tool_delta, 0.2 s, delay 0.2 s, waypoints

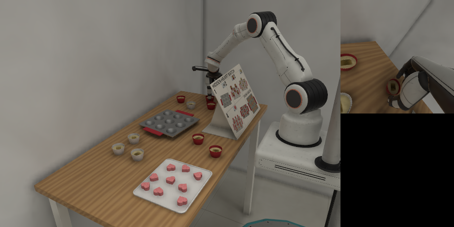R 231 636 1656, 0 100 -1, 16 1 99, 42, tips 22 22 177, 22 109 178, 9 62 106, -14 57 94, -30 56 84. Base. Camera 1558, -2 42 91, 100 4 0

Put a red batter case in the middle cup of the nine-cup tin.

R501500506500500500489t500508500i500492500m500500500r500500500l501500501 B501500500
